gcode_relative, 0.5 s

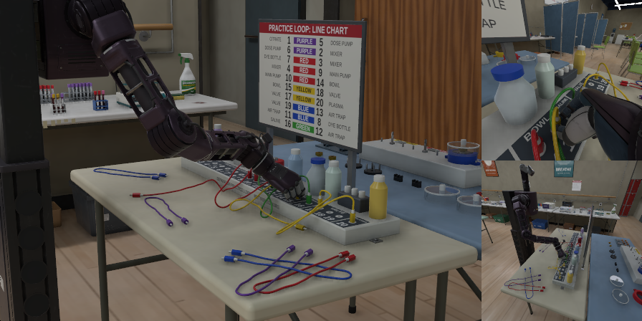R 553 -240 51, 56 22 -80, 31 -95 -4, 0, tips 14 30 104, 14 47 104, 6 38 52, -9 36 47, -18 35 43. Base. Camera -391 -1607 526, 48 85 -22, 87 -49 0

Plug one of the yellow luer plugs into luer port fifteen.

G91 G1 X-0.3 Y-0.9 Z7.9 A0.0 B0.0 C0.0 S6.3
M100 (thumb) -1.9 -32.8 14.5
M100 (index) -5.1 30.9 15.2
